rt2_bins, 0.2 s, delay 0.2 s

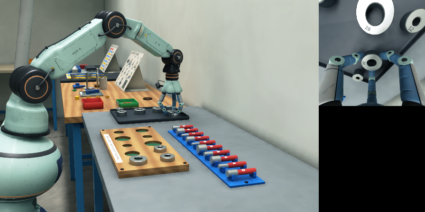R 558 226 9, 0 -1 -100, 100 0 0, 43, tips 0 -29 146, 25 14 145, -26 15 146. Base. Camera 53 -1337 380, 27 94 -20, 96 -27 0

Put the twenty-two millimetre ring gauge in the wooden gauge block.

0 128 128 133 128 128 128 207 128 128 128 128 128 129 127 128 128 128 128 128
